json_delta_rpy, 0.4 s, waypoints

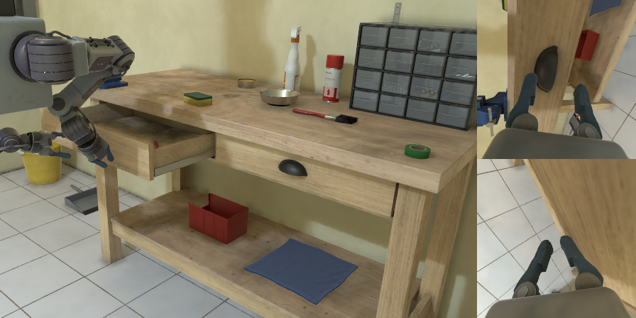R 285 -51 750, 64 16 -76, 77 -21 60, 12. L 263 121 765, 94 -23 -26, -25 6 -97, 56. Base. Camera -504 -1165 1244, 75 57 -34, 61 -79 4

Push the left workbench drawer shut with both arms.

{"right": {"position": {"x": 0.5, "y": -0.3, "z": -1.6}, "rotation": {"roll": -0.3, "pitch": -0.3, "yaw": 0.1}}, "left": {"position": {"x": 1.3, "y": -0.5, "z": 0.9}, "rotation": {"roll": -0.2, "pitch": -0.7, "yaw": 0.5}}, "base": {"forward": 0.3, "left": -0.1, "turn_left": 0.0}}
